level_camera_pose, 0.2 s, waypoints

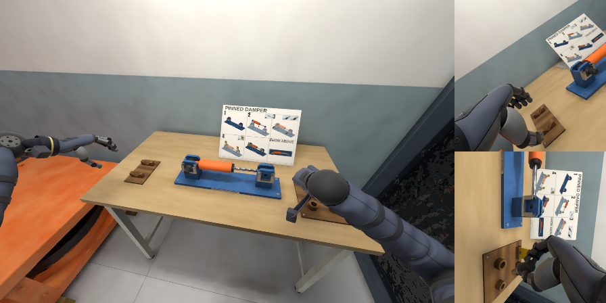R 291 420 334, 65 74 16, -36 12 92, 17, tips 15 31 124, 24 63 125, 6 63 125, -10 42 56, -22 42 51. L -466 367 453, 25 93 25, -36 34 -87, 62, tips 15 -9 124, 21 -86 125, 4 -85 125, -13 -86 121, -27 -88 109. Head 1 37. Camera 570, 0 60 80, 100 0 0
R573605333565574516464512592017t500500500i500500500m500500500r500500500l500500500 L384592363525593525464534413062t500500500i500500500m500500500r500500500l500500500 E500500

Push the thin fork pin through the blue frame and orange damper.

R567606334571565527450520584002t501521493i498489496m500489495r499500501 Li500499500
